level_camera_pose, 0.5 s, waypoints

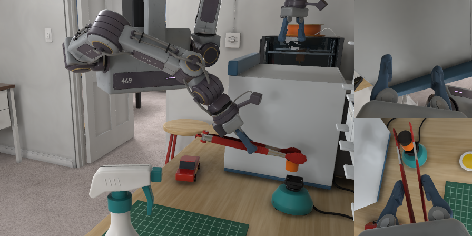R 187 282 780, 62 78 -1, -3 1 -100, 29. L 368 23 1071, 0 100 0, -89 0 -45, 72. Base. Camera 451, 0 26 96, 100 -1 0
R547570445562578499497501400029 L592506518500600500411500455072 B500500500

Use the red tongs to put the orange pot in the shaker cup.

R548573444563578497495500400020
